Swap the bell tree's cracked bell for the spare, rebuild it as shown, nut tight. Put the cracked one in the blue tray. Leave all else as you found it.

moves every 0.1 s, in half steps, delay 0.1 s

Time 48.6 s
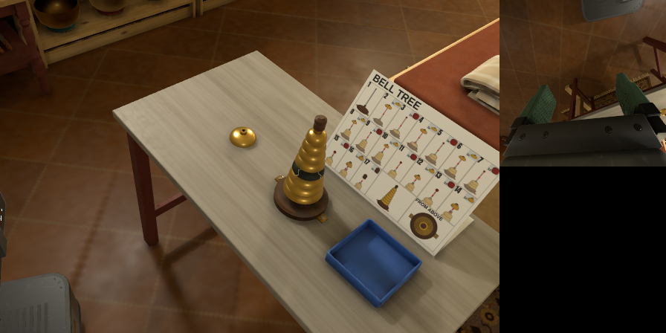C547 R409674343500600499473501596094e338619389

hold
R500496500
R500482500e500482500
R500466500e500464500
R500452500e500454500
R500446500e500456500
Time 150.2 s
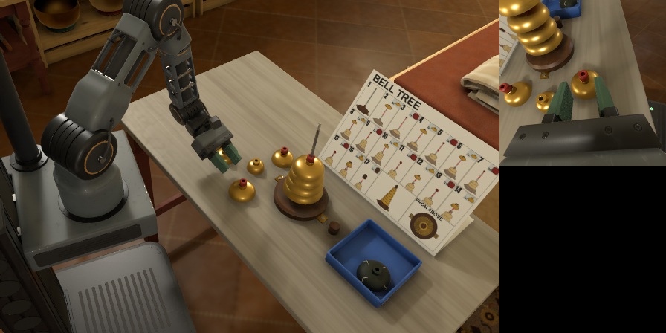C547 R509730457566543438432500427036e464627470

R536528465
R528524473499500498500
R519518482
R510510492500500500500
hold
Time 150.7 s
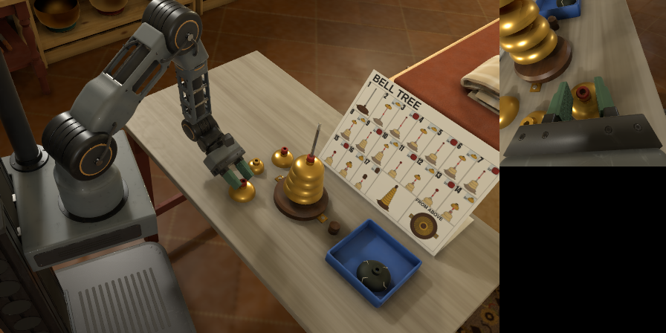C547 R517736450566542438432500427036e471632468

hold
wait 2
R500498500500500500476
hold
R500498500
hold
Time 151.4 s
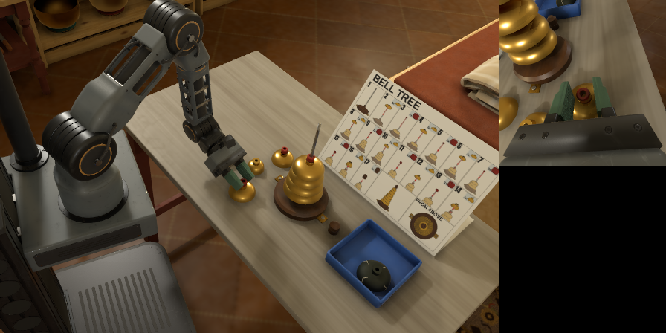C547 R517735450566542438432500427023e471632468

hold
hold
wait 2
R500486500
R500470500
R500450500
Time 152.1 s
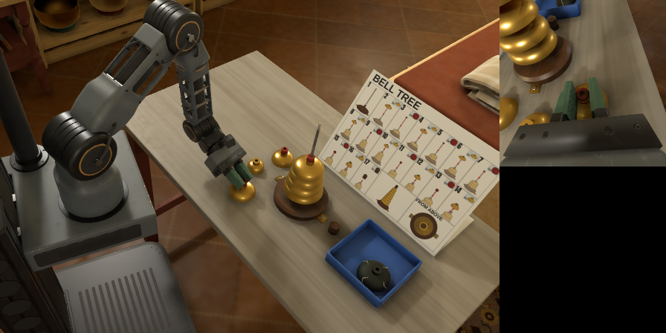C547 R517734450566542438432500427021e470629467

R502434499
R504416501
R508400499
R512390498
R516388496
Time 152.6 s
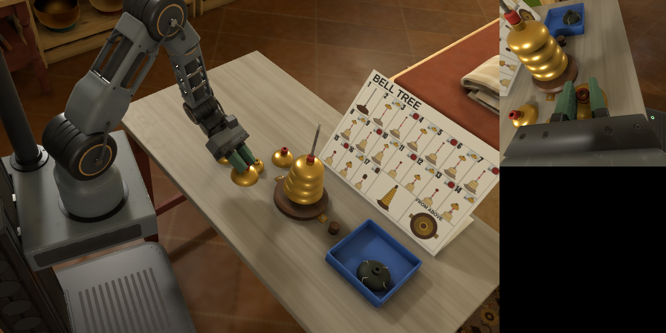C547 R518713450566543438432500427021e460613455

R521388499499498498500
R525390499
R531390497500498500500
R539392496500498500500
R545396496
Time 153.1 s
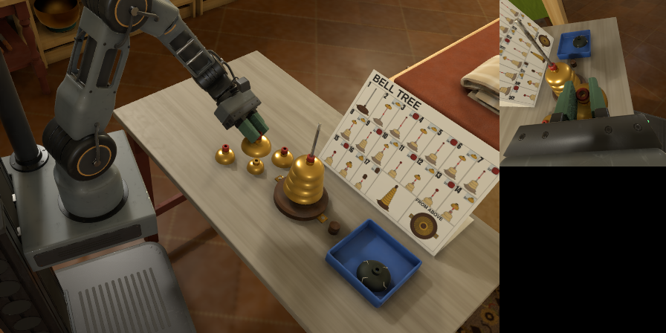C547 R525684450567543439433500426021e447602439

R554400495499498498500
R564406494
R572414493500498500500
R583430493500498500500
R588450491
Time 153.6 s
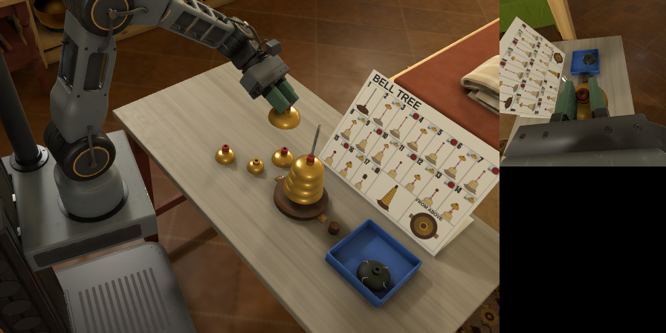C547 R541660448568543440434500425021e446601434

R584482491499498498500
R568514494
R539542496
R515556501
R502554499
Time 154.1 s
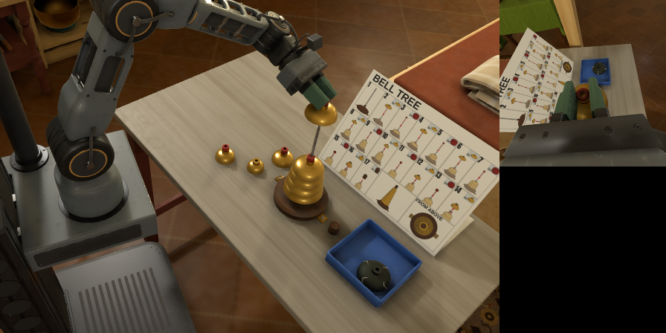C547 R557661446568542440434500425021e457605438

R500540500
R498522501
R498508501
hold
hold
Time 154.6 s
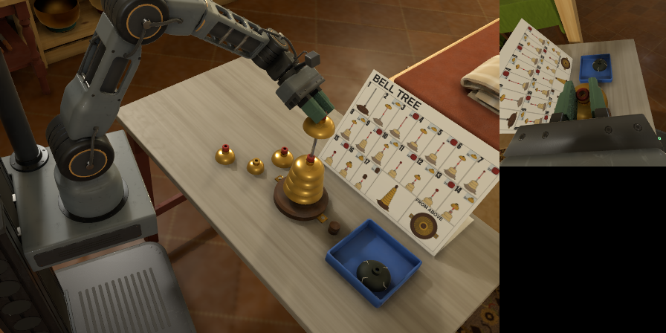C547 R557668446569542441435500424021e459606439

hold
R500502500
R500504500
R500508500
R500508500
R500510500
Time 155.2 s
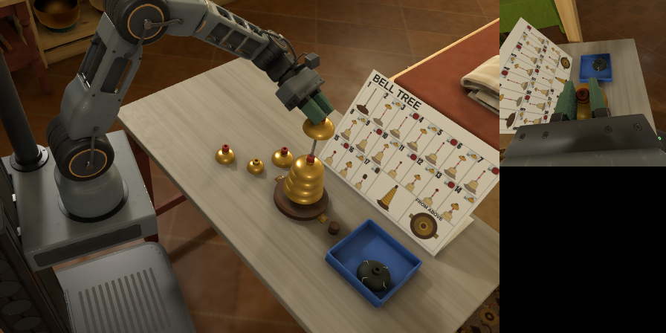C547 R557670446569542441435500424021e459607439

R500510500
R500510500
R500510500
R500510500
R500510500
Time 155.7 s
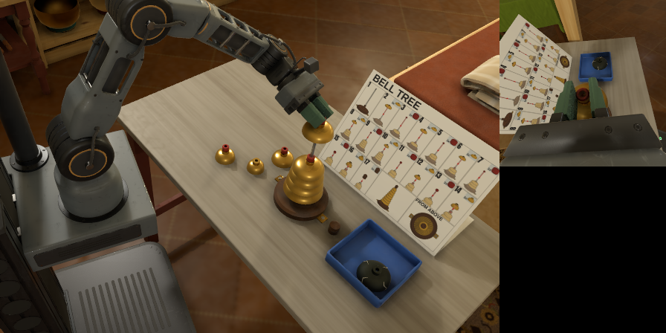C547 R557672446569542441435500424021e460607440

R500508500
R500508500
R498510501
R498510501
R500506500
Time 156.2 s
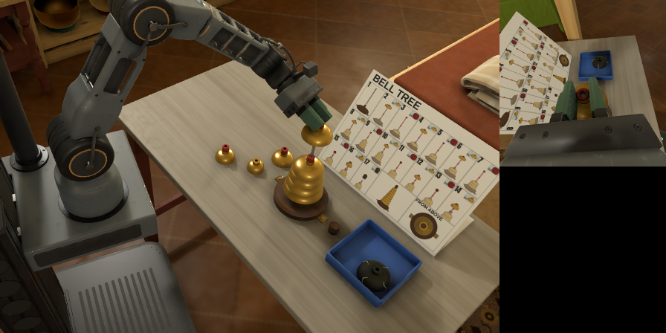C547 R557675446569542441435500424021e461608441

hold
hold
hold
R500512500
R499528498
R499550498
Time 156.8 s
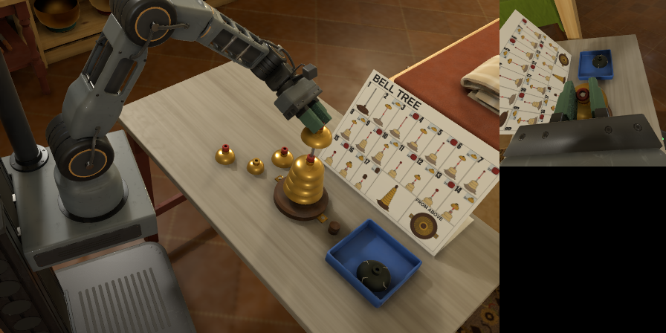C547 R557678446569542441435500424021e463609441

R500564500
R500572500
R500570500
R497556499
R497540499
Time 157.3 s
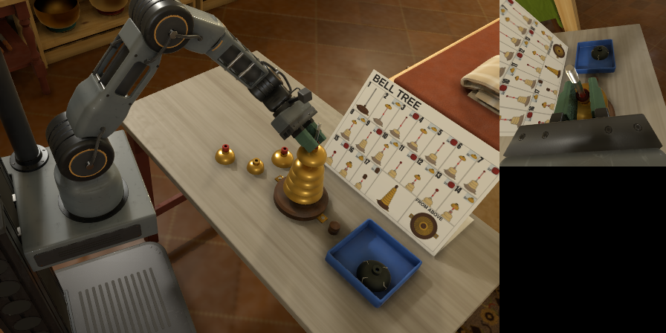C547 R557695446569542441435500424021e470615446

R500520500
hold
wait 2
R499500498500500500515
hold
hold
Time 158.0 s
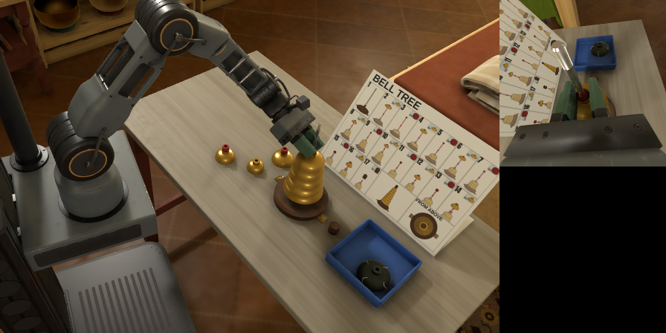C547 R557697446569542441435500424021e471616446

hold
hold
hold
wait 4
R491498510
R480498522
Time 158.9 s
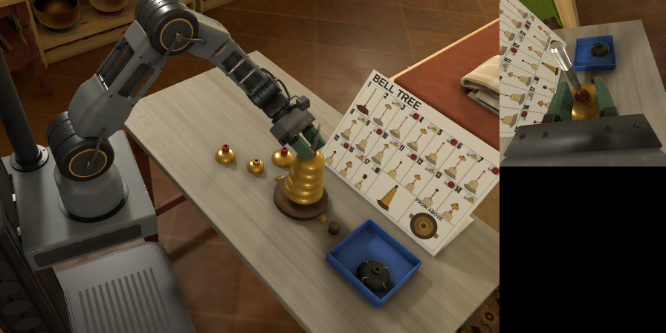C547 R557697446569542441435500424036e471616446

R468500539
R462508554
R457518569
R456528578500502500500
R457538582500506500500
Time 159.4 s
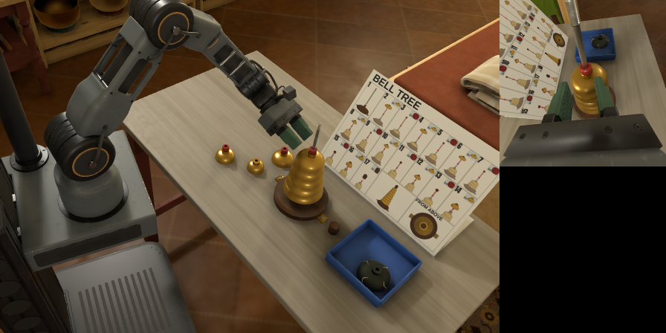C547 R548699459569542441435500424036e468618454

R462544582500508500500
R466550581501508502500
R469552579501508502500
R473558578500506500500
R478560574500506500500
